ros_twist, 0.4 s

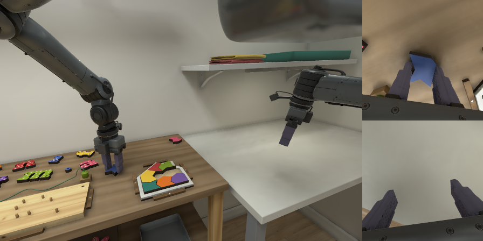R 214 -246 99, 17 12 -98, 57 -82 0, 94. L 400 374 20, 0 0 -100, -57 -82 0, 38. Base. Camera -221 325 365, 90 -32 -29, -35 -94 -4

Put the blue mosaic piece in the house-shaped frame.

right_twist: {linear: {x: 0.000, y: 0.000, z: 0.000}, angular: {x: 0.00, y: 0.00, z: 0.00}}
right_gripper: {position: 0.094}
left_twist: {linear: {x: 0.000, y: 0.000, z: 0.020}, angular: {x: 0.00, y: 0.00, z: 0.00}}
left_gripper: {position: 0.027}
cmd_vel: {linear: {x: 0.000, y: 0.000}, angular: {z: 0.000}}
